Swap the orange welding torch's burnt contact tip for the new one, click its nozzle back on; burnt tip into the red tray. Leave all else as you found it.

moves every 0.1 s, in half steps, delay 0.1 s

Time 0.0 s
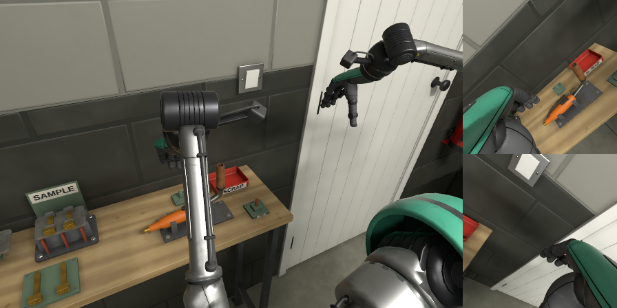C534 R570584423500600500465500594096t515488623i521606624m504606625r487607622l472604602e661558415 L481588359500600500534500406096t515512623i521394624m504394625r487393622l472396602e503599278

hold
B500503501
B501511504
B503522507
R492500497 B504532511
B505541514
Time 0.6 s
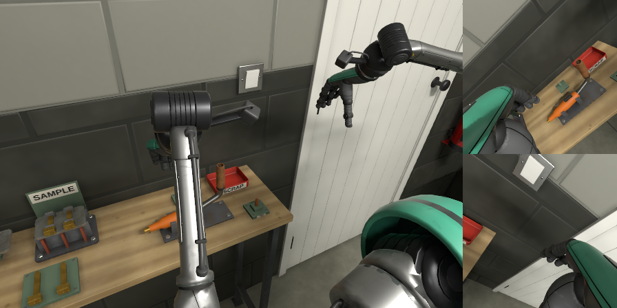C534 R565584421500600500464500593096t515488623i521606624m504606625r487607622l472604602e656558415 L477588356499600500535500406096t515512623i521394624m504394625r487393622l472396602e500599276

B505549516
B506555518
B506558519
B506559520
B506557519
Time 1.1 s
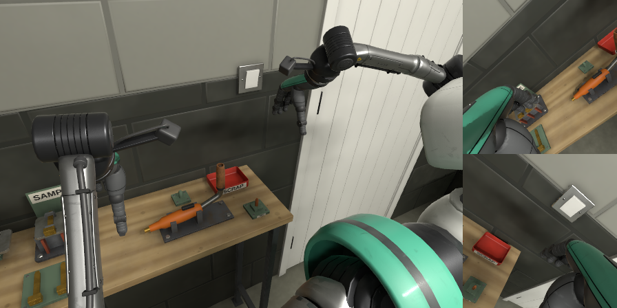C534 R532584411500600500458500591096t515488623i521606624m504606625r487607622l472604602e627558410 L448588340500600500541500409096t515512623i521394624m504394625r487393622l472396602e479599263

B505553518
B505547515
L506496501 B504539513
B503528509
B502517506
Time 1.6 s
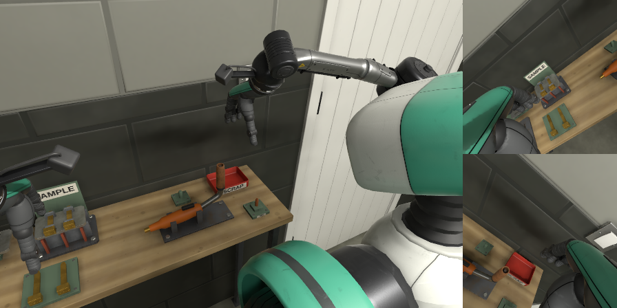C534 R504584399501600500453500589096t515488623i521606624m504606625r487607622l472604602e597558404 L424589324500600501546500411096t515512623i521394624m504394625r487393622l472396602e458599248

hold
hold
hold
hold
hold
